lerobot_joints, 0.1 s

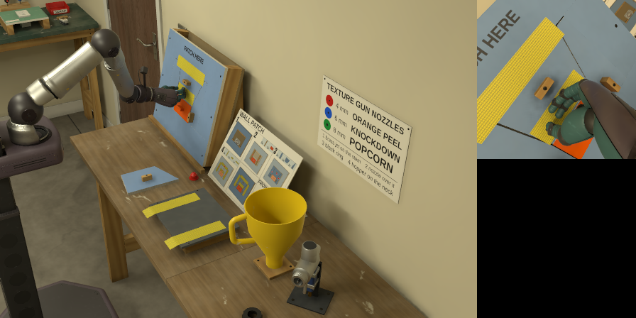R joints 1 59 29 98 25 -59 55, 709 184 241, 79 57 -22, 56 -82 -14, 13, tips 16 32 124, 24 61 125, 6 59 124, -10 40 66, -21 39 59. Torso joints 838. Base. Camera -215 -1934 1334, 42 74 -53, 87 -49 1
{"j1.pos": 1.5, "j2.pos": 58.8, "j3.pos": 28.9, "j4.pos": 98.3, "j5.pos": 24.8, "j6.pos": -58.5, "j7.pos": 54.7, "grip.pos": 14, "thumb_x.pos": 15.5, "thumb_y.pos": 32.1, "thumb_z.pos": 124.3, "index_x.pos": 23.8, "index_y.pos": 60.8, "index_z.pos": 125.0, "middle_x.pos": 6.0, "middle_y.pos": 59.4, "middle_z.pos": 124.5, "ring_x.pos": -9.8, "ring_y.pos": 39.9, "ring_z.pos": 66.1, "little_x.pos": -21.1, "little_y.pos": 39.3, "little_z.pos": 59.3, "t1.pos": 838.0, "forward.pos": 0.0, "left.pos": 0.0, "turn_left.pos": 0.0}

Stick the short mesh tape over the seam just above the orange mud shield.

{"j1.pos": -3.3, "j2.pos": 60.4, "j3.pos": 30.0, "j4.pos": 94.9, "j5.pos": 29.2, "j6.pos": -59.9, "j7.pos": 51.6, "grip.pos": 15, "thumb_x.pos": 15.5, "thumb_y.pos": 32.0, "thumb_z.pos": 123.7, "index_x.pos": 23.9, "index_y.pos": 61.8, "index_z.pos": 125.2, "middle_x.pos": 6.9, "middle_y.pos": 61.7, "middle_z.pos": 126.0, "ring_x.pos": -9.8, "ring_y.pos": 39.9, "ring_z.pos": 66.2, "little_x.pos": -20.9, "little_y.pos": 39.9, "little_z.pos": 58.5, "t1.pos": 838.0, "forward.pos": 0.1, "left.pos": 0.0, "turn_left.pos": 0.0}
